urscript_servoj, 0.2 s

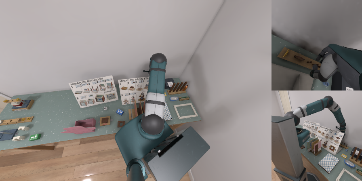R joints 41 65 76 23 0, 529 -391 115, -26 23 -94, 70 -62 -35, 10, tips 17 30 106, 18 65 108, 6 43 74. Torso joints 828. Base. Head -32 56. Camera 0 135 948, 47 -30 -83, -53 -85 0
servoj([0.7196, 1.1346, 1.3214, 0.4003, 0.0023])
rq_move(230)
set_thumb([0.017, 0.030, 0.106])
set_index([0.018, 0.065, 0.108])
set_middle([0.006, 0.043, 0.074])
set_torso([0.828])
set_base([0.000, 0.000, 0.0000])
set_head([-0.5640, 0.9739])

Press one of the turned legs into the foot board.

servoj([0.7214, 1.1887, 1.2932, 0.3578, 0.0014])
set_thumb([0.017, 0.029, 0.106])
set_middle([0.006, 0.043, 0.075])
set_base([0.000, 0.000, 0.0005])
